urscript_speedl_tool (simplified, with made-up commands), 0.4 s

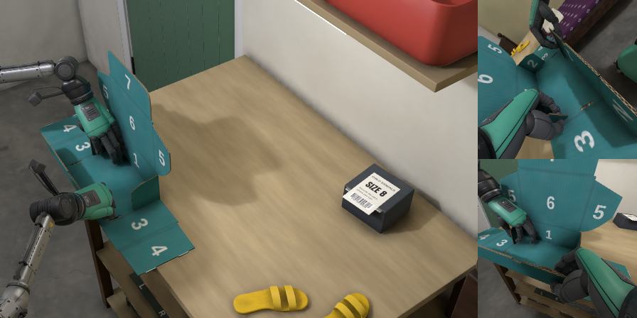R -334 1132 1057, -24 86 45, 82 -6 56, 5, tips 14 36 123, 21 58 123, 4 55 125, -12 57 121, -28 58 109. L -354 1154 1275, 3 98 17, -59 -12 80, 23, tips 16 -41 123, 20 -53 122, 2 -104 126, -12 -107 122, -29 -105 102. Base. Camera 1978, 0 68 73, 100 0 0

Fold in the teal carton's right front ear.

right: speedl(in_tool([-0.001, -0.006, -0.001, 0.00, 0.00, 0.00]), a=5)
right: rq_move(254)
right: set_thumb([0.002, 0.010, -0.003])
right: set_index([0.000, -0.009, 0.000])
right: set_middle([0.001, -0.008, -0.003])
right: set_ring([0.000, -0.009, 0.000])
right: set_little([0.000, -0.007, 0.000])
left: speedl(in_tool([0.000, 0.000, 0.000, 0.00, 0.00, 0.00]), a=5)
left: rq_move(236)
left: set_thumb([0.000, 0.000, 0.000])
left: set_index([0.000, 0.000, 0.000])
left: set_middle([0.000, 0.000, 0.000])
left: set_ring([0.000, 0.000, 0.000])
left: set_little([0.000, 0.000, 0.000])
set_base([0.000, 0.000, 0.000])
